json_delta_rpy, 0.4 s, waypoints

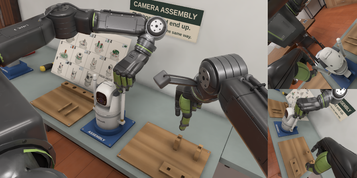R 437 -161 237, 0 -1 -100, 68 73 0, 24, tips 15 20 125, 15 74 126, 6 44 74, -10 41 66, -21 39 59. L 446 70 206, -1 -1 -100, 100 -9 0, 1, tips 15 -35 124, 16 -57 125, 6 -45 63, -10 -43 56, -22 -42 51. Base. Camera 26 -361 608, 61 56 -55, 71 -70 7

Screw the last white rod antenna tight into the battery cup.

{"right": {"position": {"x": -0.1, "y": -0.4, "z": -0.1}, "thumb": {"thumb_x": -0.1, "thumb_y": 0.1, "thumb_z": 0.0}, "index": {"index_x": -0.1, "index_y": 0.5, "index_z": 0.0}, "middle": {"middle_x": -0.1, "middle_y": 0.1, "middle_z": 0.2}, "ring": {"ring_x": -0.1, "ring_y": 0.0, "ring_z": 0.1}, "little": {"little_x": 0.3, "little_y": 0.0, "little_z": -0.1}}, "left": {"position": {"x": 0.4, "y": -0.2, "z": -0.2}, "rotation": {"roll": 0.0, "pitch": -0.2, "yaw": 2.5}, "grip": 0.09, "thumb": {"thumb_x": 0.1, "thumb_y": 5.4, "thumb_z": 0.3}, "index": {"index_x": -0.6, "index_y": -6.5, "index_z": 0.4}, "middle": {"middle_x": 0.0, "middle_y": 0.0, "middle_z": 0.9}, "ring": {"ring_x": -0.2, "ring_y": 0.6, "ring_z": 0.1}, "little": {"little_x": 0.4, "little_y": 0.0, "little_z": 0.1}}, "base": {"forward": 0.2, "left": 0.1, "turn_left": 0.0}}
